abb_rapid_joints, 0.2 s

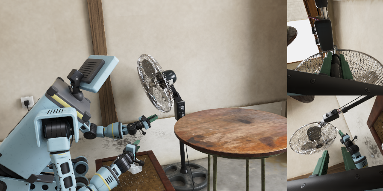R joints 45 16 -23 117 -100 29 -140, 547 -23 540, 57 82 9, -10 18 -98, 32. L joints 66 30 -19 83 -91 -26 103, 768 386 555, 95 15 28, -23 93 29, 18. Torso joints 54. Camera 333 -1392 1176, 19 95 -24, 97 -21 -8
T_ROB_R: MoveAbsJ [44.8,16.1,-23.2,117.5,-99.7,28.6,-139.6], vmax, fine, tool0;
T_ROB_R: g_MoveTo 32.3;
T_ROB_L: MoveAbsJ [65.6,29.9,-19.4,83.2,-90.6,-25.6,102.6], vmax, fine, tool0;
T_ROB_L: g_MoveTo 17.5;
Set_torso [53.7];

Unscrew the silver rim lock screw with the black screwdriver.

T_ROB_L: MoveAbsJ [65.5,30.0,-19.1,83.2,-91.0,-25.2,74.4], vmax, fine, tool0;
T_ROB_L: g_MoveTo 0.4;
